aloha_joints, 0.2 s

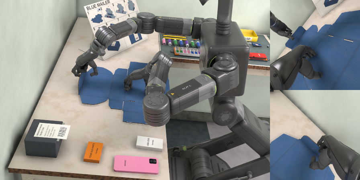R joints 98 5 -85 64 63 -75 53, 632 42 874, -11 -2 -99, 98 14 -11, 24, tips 16 21 106, 16 77 108, 6 43 73, -10 40 66, -22 39 60. L joints 83 37 -82 136 45 -86 72, 386 46 837, 0 -1 -100, -91 41 0, 69, tips 15 -4 124, 21 -87 125, 4 -89 124, -13 -89 122, -28 -91 109. Torso joints 191. Base. Camera 406 1360 1694, 0 -84 -55, -99 -5 9
[1.452, 0.644, -1.437, 2.376, 0.782, -1.501, 1.261, 0.72, 0.015, -0.004, 0.124, 0.021, -0.087, 0.125, 0.004, -0.089, 0.124, -0.013, -0.089, 0.122, -0.028, -0.091, 0.109, 1.706, 0.088, -1.489, 1.119, 1.100, -1.306, 0.928, 0.25, 0.016, 0.021, 0.106, 0.016, 0.077, 0.108, 0.006, 0.043, 0.073, -0.010, 0.040, 0.066, -0.022, 0.039, 0.060, 0.191, 0.000, 0.000, 0.000]

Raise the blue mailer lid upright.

[1.428, 0.645, -1.464, 2.365, 0.758, -1.492, 1.259, 0.57, 0.016, -0.015, 0.124, 0.021, -0.083, 0.125, 0.004, -0.086, 0.125, -0.013, -0.089, 0.122, -0.028, -0.091, 0.109, 1.702, 0.137, -1.517, 1.262, 1.094, -1.327, 1.024, 0.20, 0.016, 0.021, 0.106, 0.018, 0.067, 0.105, 0.007, 0.043, 0.073, -0.010, 0.040, 0.067, -0.021, 0.039, 0.060, 0.190, 0.000, 0.000, 0.000]
